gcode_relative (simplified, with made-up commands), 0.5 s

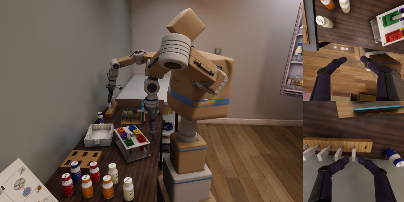R 473 -552 124, 21 -5 -98, 23 97 0, 20, tips 0 -19 146, 0 18 147. L 278 235 221, -1 0 -100, -9 -100 0, 34, tips 0 26 146, 0 -25 146. Base. Camera 438 1014 683, -19 -92 -35, -98 20 -1

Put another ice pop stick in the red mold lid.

T1 G91 G1 X1.5 Y0.1 Z-10.4 A0.1 B0.1 C-0.3 S4.8
T1 M100 (thumb) 0.0 5.3 0.5
T1 M100 (index) 0.0 -6.3 0.1
T2 G91 G1 X0.0 Y0.0 Z0.0 A0.0 B0.0 C0.0 S34.8
